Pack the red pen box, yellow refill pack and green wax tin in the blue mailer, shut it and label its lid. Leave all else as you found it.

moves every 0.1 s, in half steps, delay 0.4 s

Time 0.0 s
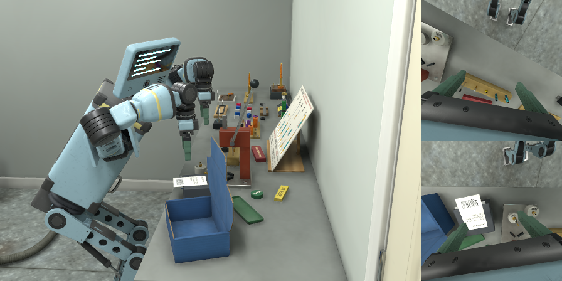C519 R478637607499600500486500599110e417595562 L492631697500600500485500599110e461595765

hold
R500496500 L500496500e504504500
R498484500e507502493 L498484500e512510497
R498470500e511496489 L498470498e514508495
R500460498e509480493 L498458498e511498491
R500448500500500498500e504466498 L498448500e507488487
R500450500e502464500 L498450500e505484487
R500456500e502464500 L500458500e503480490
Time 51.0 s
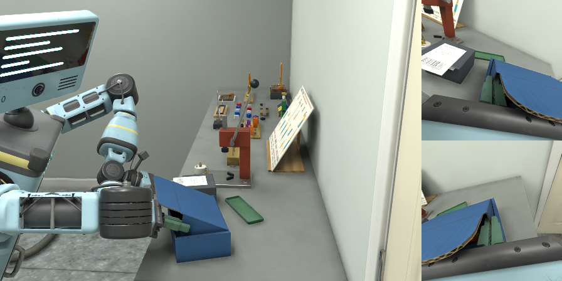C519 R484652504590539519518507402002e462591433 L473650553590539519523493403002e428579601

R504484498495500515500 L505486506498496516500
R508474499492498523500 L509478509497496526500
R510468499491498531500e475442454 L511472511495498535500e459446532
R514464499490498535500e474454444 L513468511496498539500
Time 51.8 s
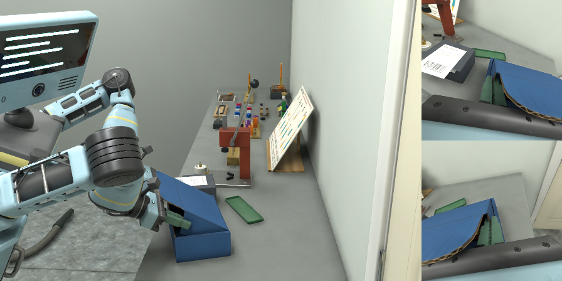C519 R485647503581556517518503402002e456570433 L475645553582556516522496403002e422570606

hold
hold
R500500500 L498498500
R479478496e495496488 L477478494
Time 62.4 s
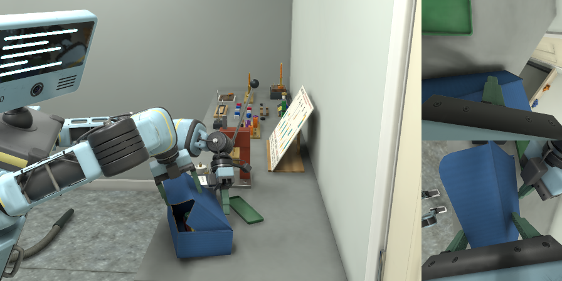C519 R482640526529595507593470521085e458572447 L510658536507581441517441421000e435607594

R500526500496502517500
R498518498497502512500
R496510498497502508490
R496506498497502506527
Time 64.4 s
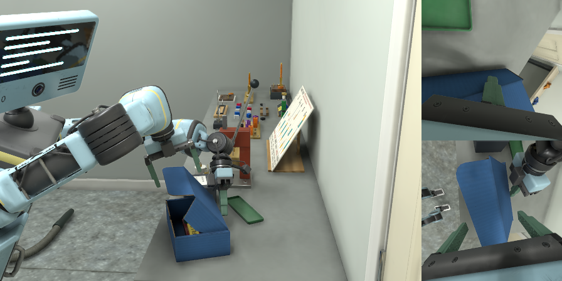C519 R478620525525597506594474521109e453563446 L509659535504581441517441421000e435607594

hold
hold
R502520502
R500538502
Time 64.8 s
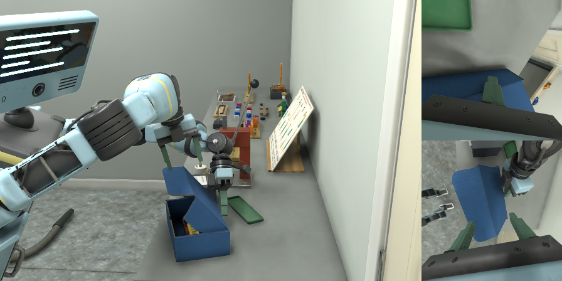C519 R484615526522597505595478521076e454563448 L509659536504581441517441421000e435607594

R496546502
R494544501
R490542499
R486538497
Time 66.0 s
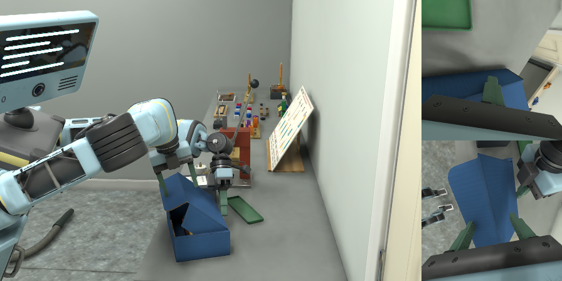C519 R479637526522597505595478521076e457571447 L509659535504581441517441421000e435607594

R521504504
R510500503
hold
hold
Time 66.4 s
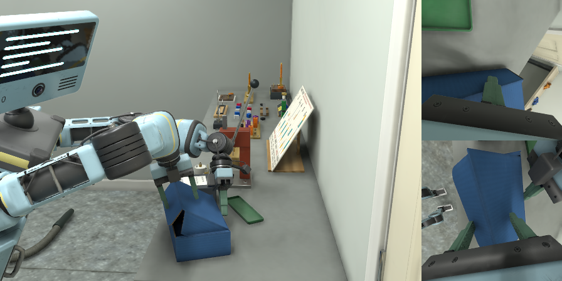C519 R480644526521598505595478521076e459575449 L509659536504581441517441421000e435607594

R512506503
R520516502
R516524502500500498500
R508526501
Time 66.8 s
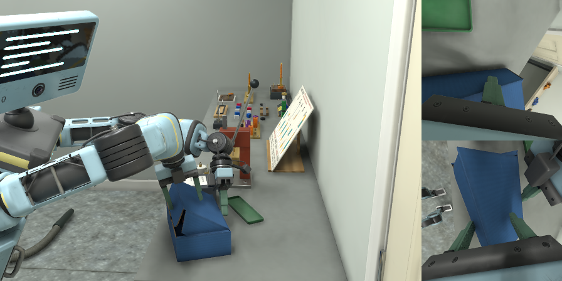C519 R482645526521598505595478521076e459575449 L509659536505581441517441421000e435607594

R500526500
R496524498
R494518497500500502500
R494516497499500508512
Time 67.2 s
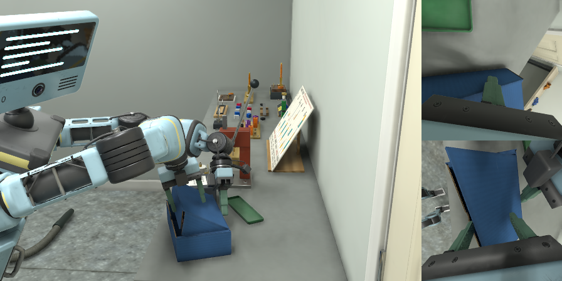C519 R484648527521598505595478521076e460578450 L509659536505581441517441421000e435607594

R492518497494500521500
R492514497493500529500
R492516497493500531500
R492518497495500527500
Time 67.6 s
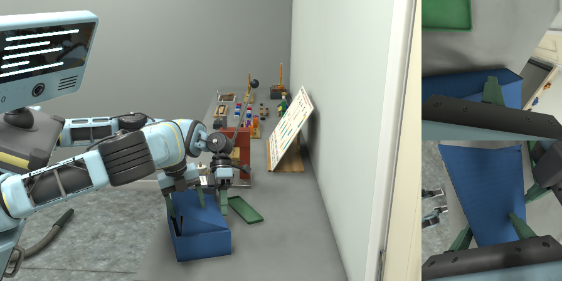C519 R483652527521598505595478521080e461580450 L509659536505581441517441421000e435607594

R496514498494500523500
R496512498496500519500
hold
hold
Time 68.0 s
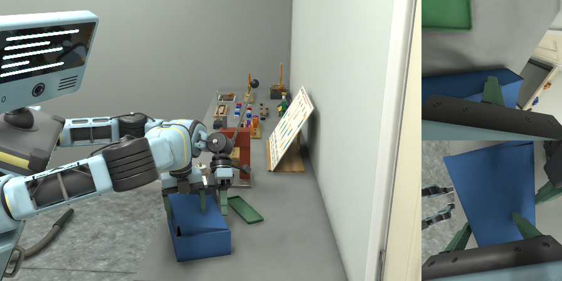C519 R481654526503600501598497522089e462585452 L509659536504581441517441421000e435607594

hold
R492490497
R481478494e495478494
R455476489
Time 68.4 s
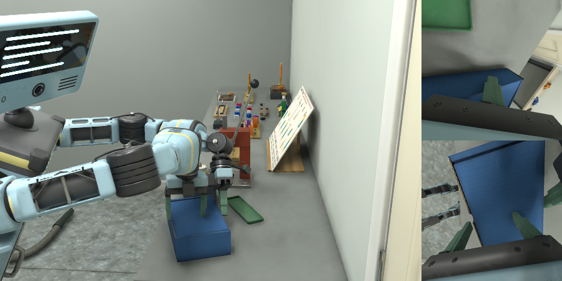C519 R481656526495600499597505522089e462587454 L509659535504581441517441421000e435607594

R434488485
R440502484
R459510490
R479516496
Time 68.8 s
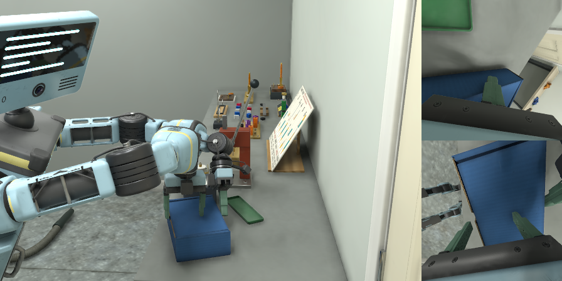C519 R478653525494600499597506522089e461583452 L509659535504581441517441421000e435607594

R494520499
R500520500
R500518500
R500514500
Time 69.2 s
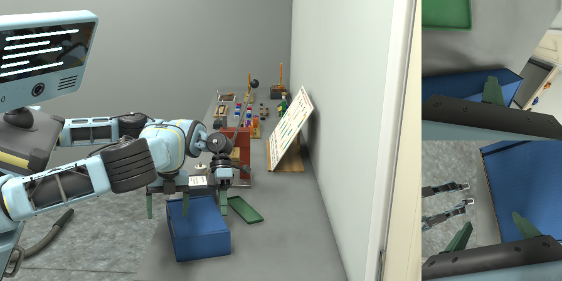C519 R467653523494600499597506522089e461582448 L509659535504581441517441421000e435607594

R500512500498498502500
hold
hold
R500492500 L504480502
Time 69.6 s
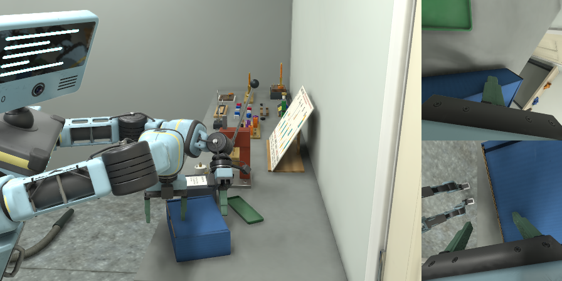C519 R467656523494600499598506521088e462583448 L509659535504581441517441421000e435607594

R498472502500498502460 L508458501500502500500
R495454511508498495460 L504436504502506496500
R490454519513498487460 L494428505505510493500
R487470531518498478460 L485432508511518489500
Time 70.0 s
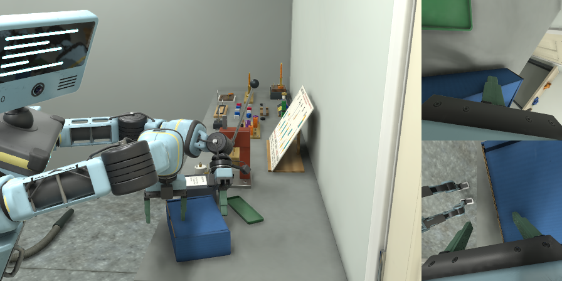C519 R467656523495600499597505522088e462583449 L509659535504581441517441421000e435607594

R488492537521496474469e492474499 L481446510514526484500e493452511
R488504541523496473500 L479460512516530484500
R490508543523496473500 L479466512516530484500
R491510547523494471500 L477470510514530484500
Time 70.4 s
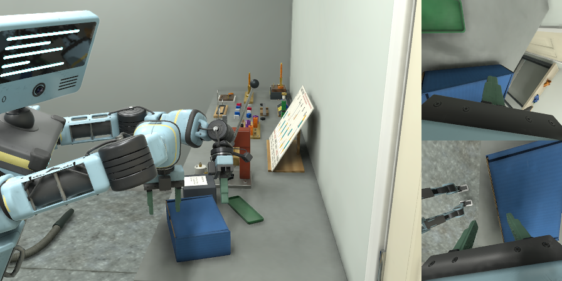C519 R466648526501600505597498523050e460578447 L509645536504582443510443419000e435598594

R491508551523494471500 L479472512514530484500
R494506555523494471500 L479474510515532486500
R498506557523494471500 L479474512515532488500
R500506560521492472500 L477472510515532488500
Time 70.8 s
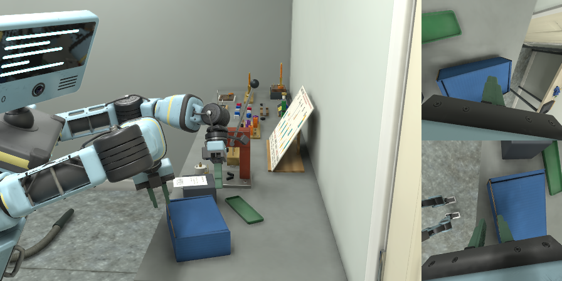C519 R463649536523594524593471524026e459575449 L504635539503588453482455413000e433590597

R501504566521492472500 L479470512515532488500
R499502570521494470500e496518555 L477466510515532490500
R500500574521494470500 L479464510515532492500
R500500576521494470500 L479462510515532492500
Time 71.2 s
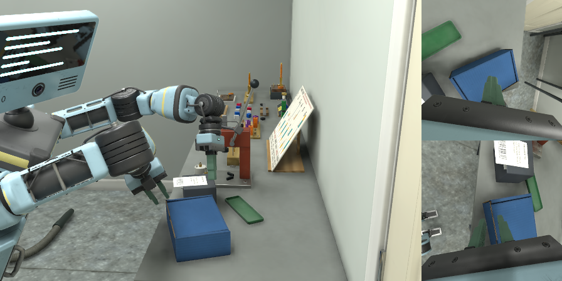C519 R462650546538584538584451522026e459576457 L500630541502592462460466415000e431585599

R500502578523496470500 L479464510513532493500
R498502579523496471500 L483470508512526495500
R496500577521496474500e480538564 L489480507508518497500
R496500563516496478500e481528552 L494490503
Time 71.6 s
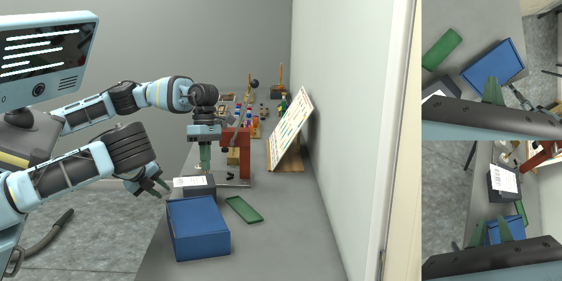C519 R462651562553567552570431518026e458582470 L495623544502596472439479424000e429579598

R496500543511498485500 L498498500502502500500
R498500520505500491500
hold
hold
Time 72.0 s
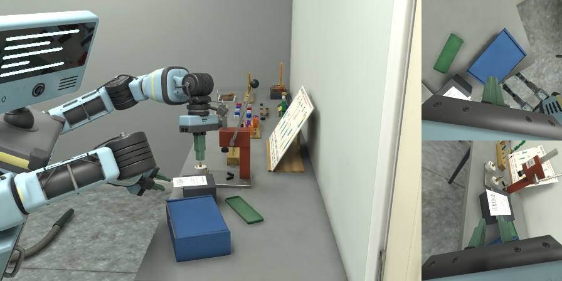C519 R462651579562547563554416508026e454590482 L492617545501598479426487434000e428577598

hold
R509506509500498500500
R516512518
R518516522
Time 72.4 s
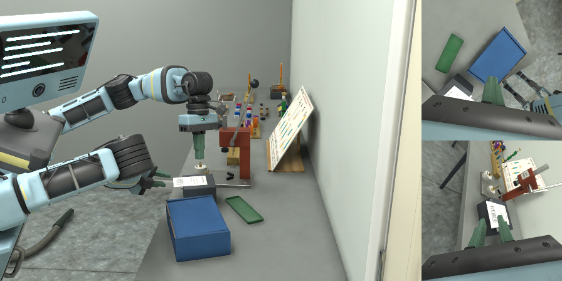C519 R461651583564541565550413506026e454592485 L492617545501598479426487434000e428576598

R516514520
R516512518
R518510516
R516510514
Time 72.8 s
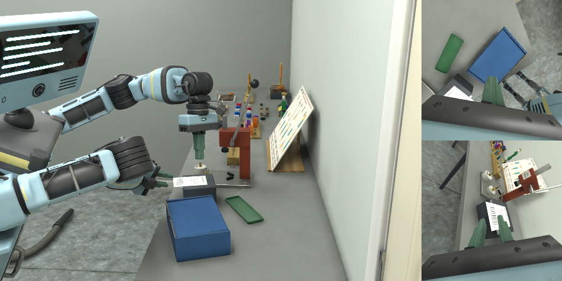C519 R464653586564541565550413506026e453594486 L492617545501598479426487434000e429576598

R513508513e500518502
R509498507e504516496
R504486502e507510489
R502480500e505500491
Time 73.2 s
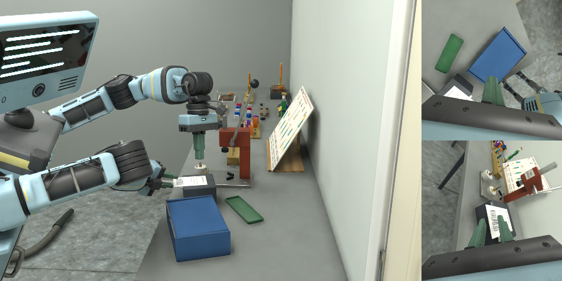C519 R468655589564541565550413506026e452597488 L492617545501598479426487434000e428576598

R502482500e502490496
hold
R500496500
hold
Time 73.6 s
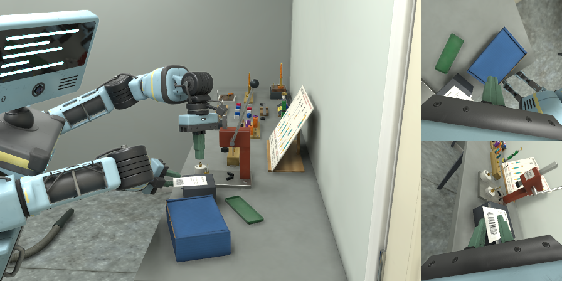C519 R469654590564541565550413506026e453599487 L492617545501598479426487434000e428576598

R500498500500500500494
hold
R500500500500500500494
hold
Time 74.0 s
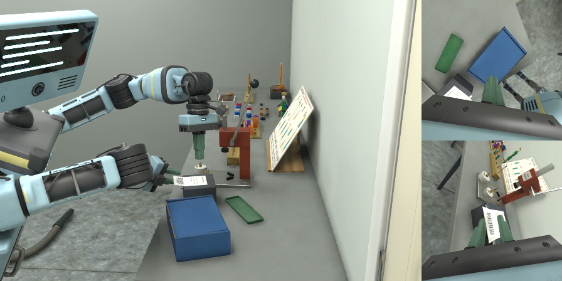C519 R469652590564541565549413506026e453598487 L492617545501598479426487434000e428576598

R502500500500500500495
hold
R500500500500500500497
hold
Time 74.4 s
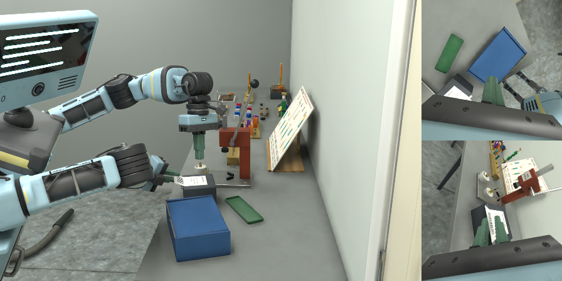C519 R469652590564541565550413506014e453598487 L492617545501598479426487434000e428576598

R500500502500500500497
hold
hold
R502500500502500500500
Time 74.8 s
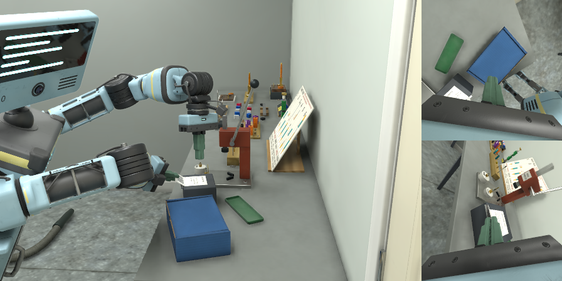C519 R469652590564541565550413506002e453598487 L492617545501598479426487434000e428576598

R502492502
R506478501
R508462501
R510454503
